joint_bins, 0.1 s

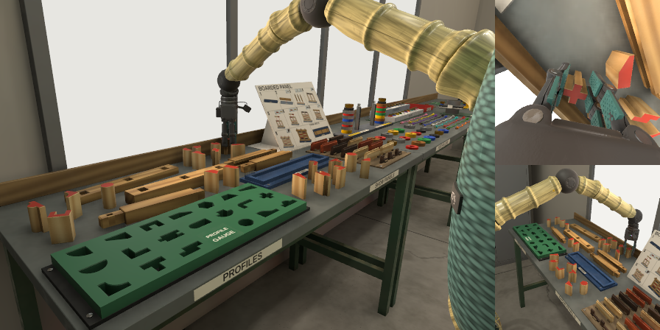R joints 120 24 -16 58 3 -59 -50, 871 -654 53, 0 0 -100, -34 94 0, 37. Torso joints 548. Base. Camera 300 518 354, 37 -88 -29, -92 -39 1

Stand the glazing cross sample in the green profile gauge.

133 127 127 128 127 124 129 62 128 128 128 128
